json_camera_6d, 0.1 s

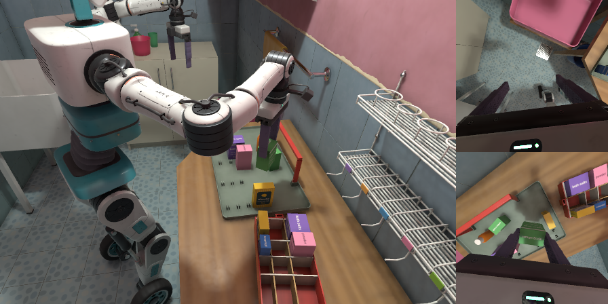R 122 -14 838, -2 79 62, -50 53 -69, 62. L -229 -441 1319, -2 79 61, 65 47 -60, 128. Base. Camera 687, 2 -79 -61
{"right": {"position": [0.122, -0.014, 0.838], "rotation": [0.867, 0.320, -0.381, -0.497, 0.526, -0.690], "gripper": 0.062}, "left": {"position": [-0.229, -0.441, 1.319], "rotation": [0.762, -0.384, 0.521, 0.647, 0.475, -0.597], "gripper": 0.128}, "base": [0.000, 0.000, 0.000]}

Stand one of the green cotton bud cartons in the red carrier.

{"right": {"position": [0.127, 0.019, 0.797], "rotation": [0.927, 0.243, -0.287, -0.376, 0.562, -0.737], "gripper": 0.059}, "left": {"position": [-0.229, -0.441, 1.319], "rotation": [0.762, -0.384, 0.521, 0.647, 0.476, -0.596], "gripper": 0.128}, "base": [0.000, 0.000, 0.000]}
